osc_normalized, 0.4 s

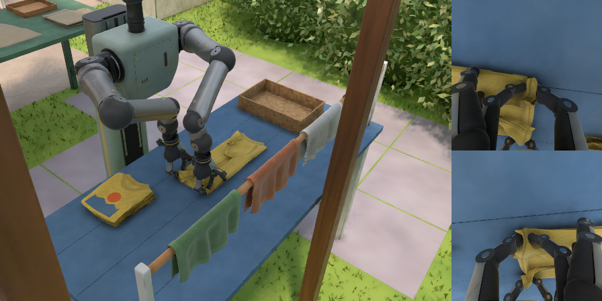R 357 -116 798, 12 8 -99, -1 100 8, 6, tips 0 -15 143, 23 88 141, 0 9 144, -23 87 141. L 501 -119 798, 3 9 -100, 1 -100 -9, 3, tips 0 14 143, 23 -83 143, 0 -7 143, -23 -83 143. Base. Camera 1269 -1041 1908, -47 64 -61, 79 61 3

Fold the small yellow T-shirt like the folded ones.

[0.003, 0.023, 0.000, 0.000, 0.000, 0.000, 0.99, 0.000, 0.013, 0.001, 0.000, 0.027, -0.017, 0.000, -0.016, -0.004, 0.000, -0.017, 0.007, -0.003, 0.017, 0.001, 0.000, 0.000, 0.000, 1.00, 0.000, -0.008, -0.001, 0.000, 0.007, 0.004, 0.000, 0.007, -0.001, 0.000, 0.008, 0.004, 0.000, 0.000, 0.000]
